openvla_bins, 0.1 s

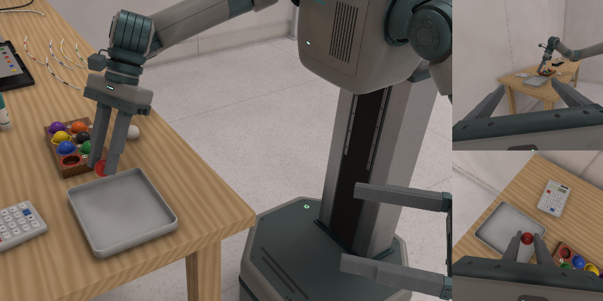R -240 28 880, -26 95 18, -84 -32 44, 33. L 180 102 625, -94 -14 31, 33 -60 73, 128. Camera 608, 1 -82 -57

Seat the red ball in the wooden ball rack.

115 120 137 128 128 128 47 128 128 128 128 128 128 255
